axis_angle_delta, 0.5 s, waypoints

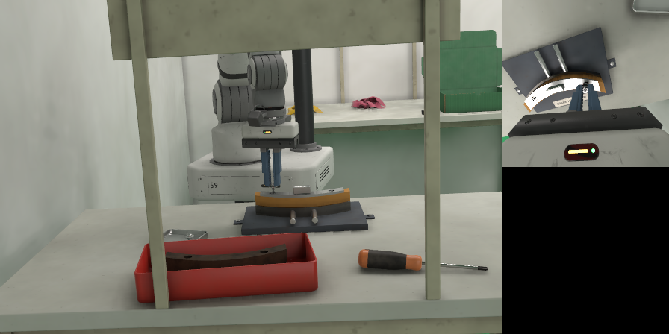R 420 190 938, -1 -1 -100, 4 -100 1, 9. Camera 1737 568 1255, -93 -30 -21, -29 95 -6

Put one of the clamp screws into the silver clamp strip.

position: 0.0 0.0 -1.2; rotation: 0.40 -0.87 -0.30 0.1; gripper: 0.0
